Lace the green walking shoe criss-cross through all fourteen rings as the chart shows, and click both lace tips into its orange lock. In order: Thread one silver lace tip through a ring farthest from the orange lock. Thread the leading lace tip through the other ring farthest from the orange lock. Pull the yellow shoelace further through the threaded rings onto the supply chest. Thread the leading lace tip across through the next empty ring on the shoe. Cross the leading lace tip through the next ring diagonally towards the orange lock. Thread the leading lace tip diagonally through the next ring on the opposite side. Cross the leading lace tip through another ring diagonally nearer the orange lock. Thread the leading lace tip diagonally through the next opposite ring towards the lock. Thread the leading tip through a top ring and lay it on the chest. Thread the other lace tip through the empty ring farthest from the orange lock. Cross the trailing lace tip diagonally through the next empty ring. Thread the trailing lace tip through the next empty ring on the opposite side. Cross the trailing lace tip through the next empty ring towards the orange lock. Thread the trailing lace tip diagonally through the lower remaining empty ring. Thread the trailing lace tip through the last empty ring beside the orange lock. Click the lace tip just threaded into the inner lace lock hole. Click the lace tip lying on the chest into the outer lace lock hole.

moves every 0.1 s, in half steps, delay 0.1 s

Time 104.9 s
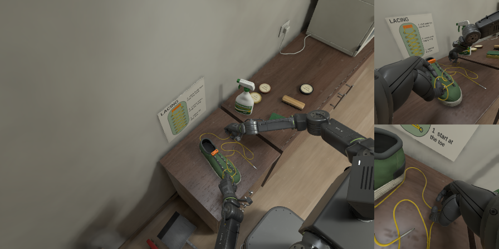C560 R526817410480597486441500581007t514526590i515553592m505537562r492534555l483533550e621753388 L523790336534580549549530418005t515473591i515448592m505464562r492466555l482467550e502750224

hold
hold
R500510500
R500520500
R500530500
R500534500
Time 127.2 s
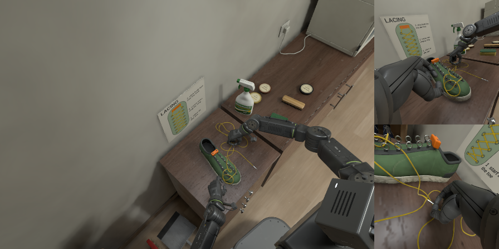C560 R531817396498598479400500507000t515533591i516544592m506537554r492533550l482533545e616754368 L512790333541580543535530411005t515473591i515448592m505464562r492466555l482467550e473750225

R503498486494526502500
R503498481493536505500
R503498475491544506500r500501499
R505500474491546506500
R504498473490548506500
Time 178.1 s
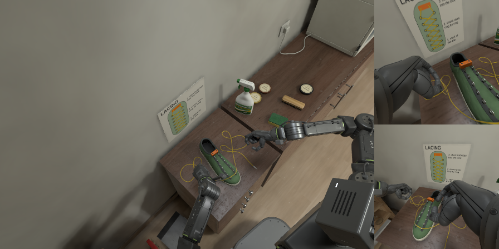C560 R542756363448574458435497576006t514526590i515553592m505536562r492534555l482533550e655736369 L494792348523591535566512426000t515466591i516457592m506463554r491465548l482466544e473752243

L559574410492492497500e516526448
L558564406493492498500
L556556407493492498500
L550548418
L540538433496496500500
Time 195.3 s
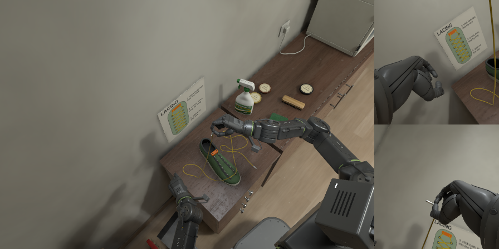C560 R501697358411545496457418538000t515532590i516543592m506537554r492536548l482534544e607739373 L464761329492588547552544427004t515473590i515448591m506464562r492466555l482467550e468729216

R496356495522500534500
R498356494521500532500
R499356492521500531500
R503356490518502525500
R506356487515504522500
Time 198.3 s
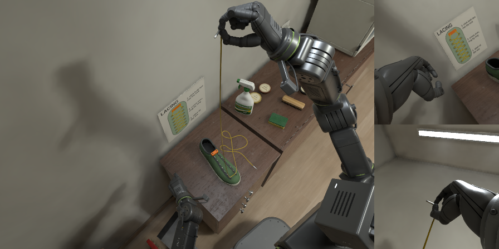C560 R505577343402511516491401511000t514532591i516543592m506537556r492535550l482534545e589659343 L464761329492588547552544427004t515473590i515448591m506464562r492466555l482467550e468729217

R506498500
hold
hold
hold
hold
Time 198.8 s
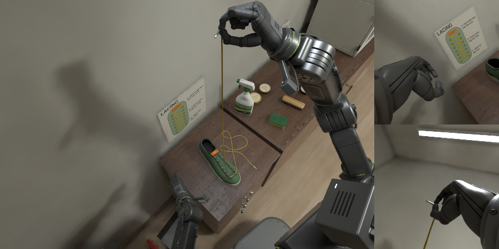C560 R505577343402511516491401511000t514532591i516543592m506537556r492535550l482534545e589659343 L464761329492588547552544427004t515473590i515448591m506464562r492466555l482467550e468729217

hold
hold
hold
hold
hold
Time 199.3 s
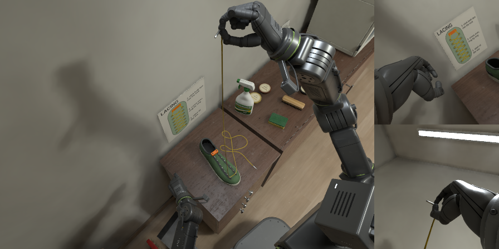C560 R505577343402511516491401511000t514532591i516543592m506537556r492535550l482534545e589659343 L464761329492588547552544427004t515473590i515448591m506464562r492466555l482467550e468729217

hold
hold
hold
hold
hold
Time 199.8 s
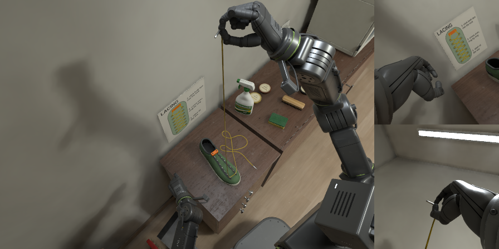C560 R505577343402511516491401511000t514532591i516543592m506537556r492535550l482534545e589659343 L464761329492588547552544427004t515473590i515448591m506464562r492466555l482467550e468729217

hold
hold
hold
hold
hold
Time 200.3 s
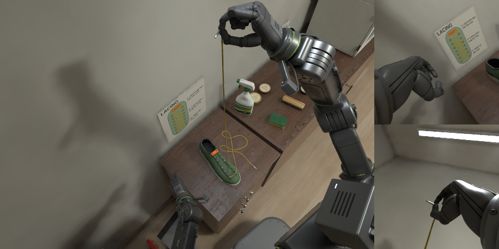C560 R505577343402511516491401511000t514532591i516543592m506537556r492535550l482534545e589659343 L464761329492588547552544427004t515473590i515448591m506464562r492466555l482467550e468729217

hold
hold
hold
hold
hold
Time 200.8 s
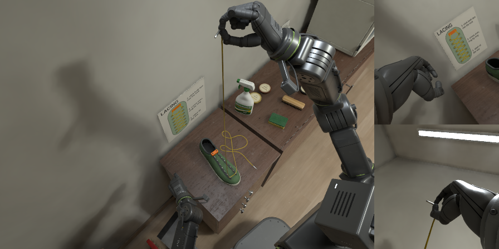C560 R505577343402511516491401511000t514532591i516543592m506537556r492535550l482534545e589659343 L464761329492588547552544427004t515473590i515448591m506464562r492466555l482467550e468729217

hold
hold
hold
hold
hold
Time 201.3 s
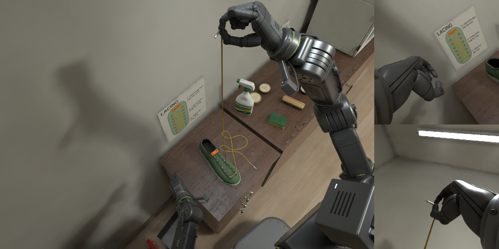C560 R505577343402511516491401511000t514532591i516543592m506537556r492535550l482534545e589659343 L464761329492588547552544427004t515473590i515448591m506464562r492466555l482467550e468729217

hold
hold
hold
hold
hold
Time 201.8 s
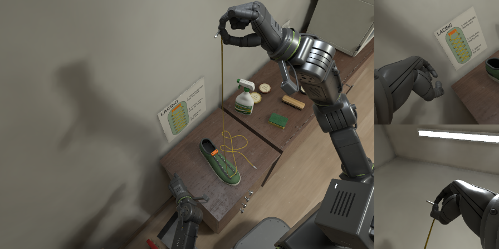C560 R505577343402511516491401511000t514532591i516543592m506537556r492535550l482534545e589659343 L464761329492588547552544427004t515473590i515448591m506464562r492466555l482467550e468729217

hold
hold
hold
hold
hold
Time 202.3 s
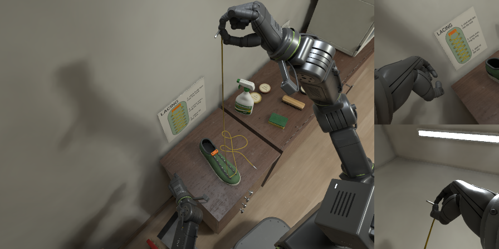C560 R505577343402511516491401511000t514532591i516543592m506537556r492535550l482534545e589659343 L464761329492588547552544427004t515473590i515448591m506464562r492466555l482467550e468729217

R509500501
R523502510
R543502522
R574504542
R601506559
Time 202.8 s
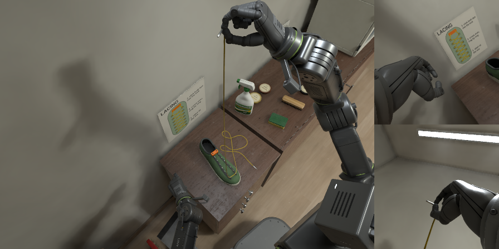C560 R509577345402510516491401511000t514532591i516543592m506537556r492535550l482534545e592661348 L464761329492588547552544427004t515473590i515448591m506464562r492466555l482467550e468729217

R620510571e573528572
R629512576e581530569
R629512576e582532562
R628512575i501496498
R628514575t501504498r500500499
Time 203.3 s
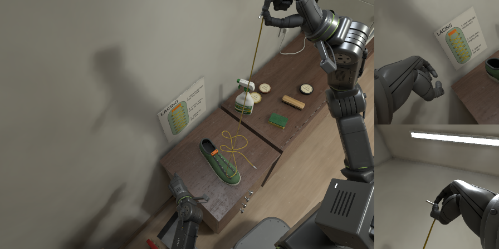C560 R532580360402510516492401511000t514532591i516543592m506537556r492535550l482534545e608667361 L465761329492588547552544427004t515473590i515448591m506464562r492466555l482467550e468729216

R629518576499500498500i501495497m500500499r500501499l500500499
R625524578497502497500t501505498r500501498
R623530579495502498500m500500498
R621540579494504496500
R617546579492504497500e577548528
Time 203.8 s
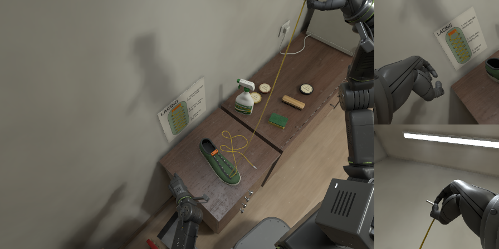C560 R557584375402511517491401513000t515532591i516543592m506537555r492535549l482534544e623675369 L464761329492588547552544427004t515473590i515448591m506464562r492466555l482467550e468729216

R612556578491506495500
R608562578489506494500
R603572576486506492500
R597582572486506491500
R585596563482508486500
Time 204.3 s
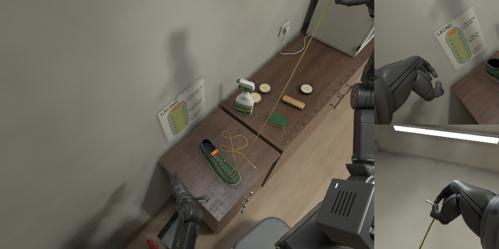C560 R579597391403516520488403521000t515532591i516543592m506537554r492535549l482534544e638687373 L465761329492588547552544427004t515473590i515448591m506464562r492466555l482467550e468729216

R570608552480508482500
R551620538477508479500
R534630526473506476500e582572489
R513638510473504474500e584566480
R497640499472504472500
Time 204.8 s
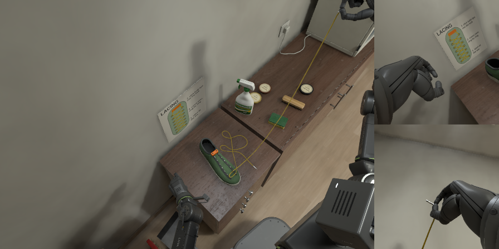C560 R591621401407530522479409536000t515532591i516543592m506537554r492535549l482534544e655702372 L465761329492588547552544427004t515473590i515448591m506464562r492466555l482467550e468729216

R487642490471502470500
R482640488471502469500
R479640485471502469500
R479640485471502470500
R479642485471502470500
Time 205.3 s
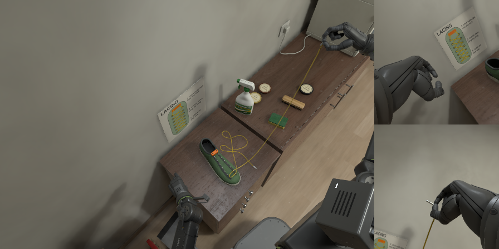C560 R589647400414549516465422552000t515532591i516543592m506537554r492535549l482534544e667710366 L465761329492588547552544427004t515473590i515448591m506464562r492466555l482467550e468729216

R479642485471502470500
R479642485473502470500
R477640485473502470500
R478642487471504470500
R478642487471504470500
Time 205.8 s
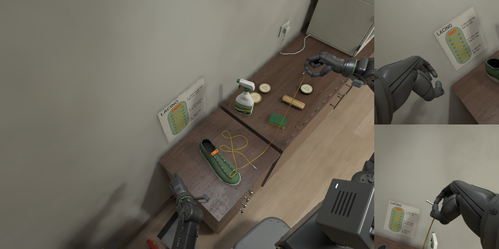C560 R584679397427569505452444568000t515532591i516543592m506537554r492535549l482534544e680712356 L465761329492588547552544427004t515473590i515448591m506464562r492466555l482467550e468729217

R480642486471504470500
R479642485471502470500
R477642485472502472500
R477642485474502472500
R474642484475504475500
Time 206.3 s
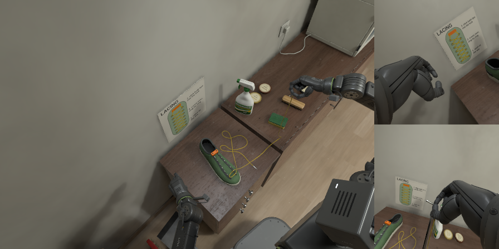C560 R579709394442581491445469578000t515532591i516543592m506537554r492535549l482534544e681713354 L465761329492588547552544427004t515473590i515448591m506464562r492466555l482467550e468729217

R473642480478502476500
R470640479482502481500
R469640476485502484500e478530520 L504500499
R466640474489502487500e476534520 L517506504
R463638471492502490500 L534516510501500497500
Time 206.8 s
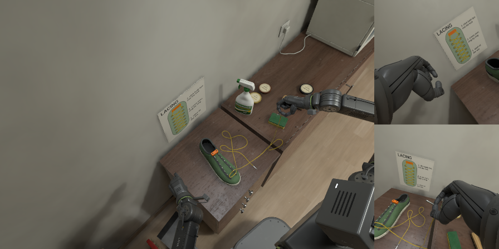C560 R574735391453586481444487582000t515532591i516543592m506537554r492535549l482534544e678717357 L465761329492588547552544427004t515473590i515448591m506464562r492466555l482467550e468729217

R460638470 L557530519502502495500
R458636469 L575540527502502493500
R457636467499500498500 L589548530502504493500
R456636466 L594550532503504492500
R455634462500500500500 L597550533503504492500
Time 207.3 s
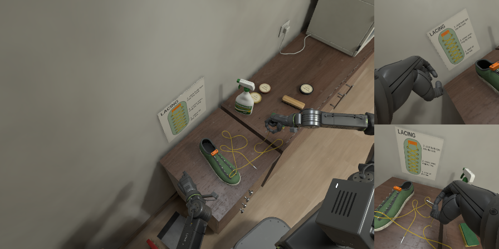C560 R566763386456587478444493582000t515532591i516543592m506537554r492535549l482534544e673727361 L476767333495588547552543426004t515473590i515448591m506464562r492466555l482467550e468736222

R452630459500500504500 L597550533503504492500
R444626451499502509500e450596494 L597550533503504492500e521568560
R438620445499502513500 L596550531502504493500e525566559
R431614439498502516500 L596552531502504493500e530566559
R426604432498502518500 L597550533502504493500e536566559
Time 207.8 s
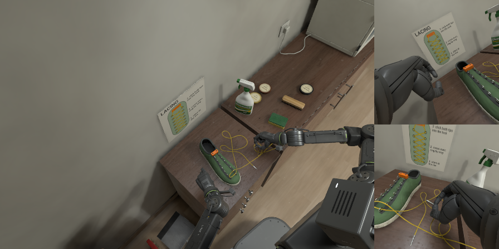C560 R554792377452585477444491583000t515532591i516543592m506537554r492535549l482534544e661750360 L497779341502587549553541426004t515473590i515448591m506464562r492466555l482467550e473753236

R424588433498504518500 L597552533503504492500e542566557
R428570436500504515500 L595552534503504492500
R433546445500502511500 L590558533
R441528452 L583562532502502495500
R450516460 L567560528
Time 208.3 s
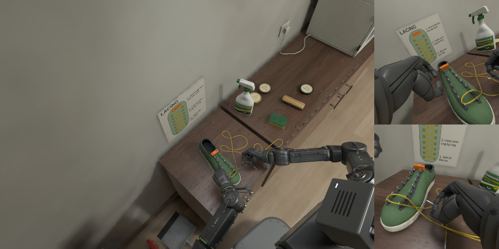C560 R539808365444579477446487583000t515532591i516543592m506537554r492535549l482534544e650768351 L516790348507586550553540425004t515473590i515448591m506464562r492466555l482467550e483766247

R457510467t500503498i501496498 L547552522
R472504477i501497498m500500501r500500501 L527536513
Rm500500502l500500501
Rr500499502
hold
